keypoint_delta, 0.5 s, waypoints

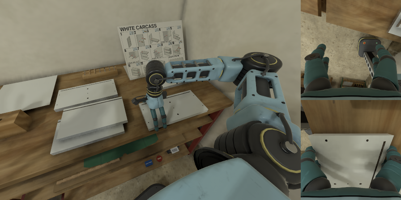R 15 431 324, -1 100 0, -35 0 94, 112, tips 19 -84 120, 19 85 120, -19 85 120, -19 -84 120. L -528 201 -7, 0 100 0, 82 0 57, 112, tips 19 66 131, 19 -66 131, -19 -66 131, -19 66 131. Base. Head -35 46. Camera 438, 0 72 69, 100 0 0

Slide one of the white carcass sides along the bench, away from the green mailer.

R611502539502500500502501500t500504502i500493504m500494503r500506504 L501500500 B500500500
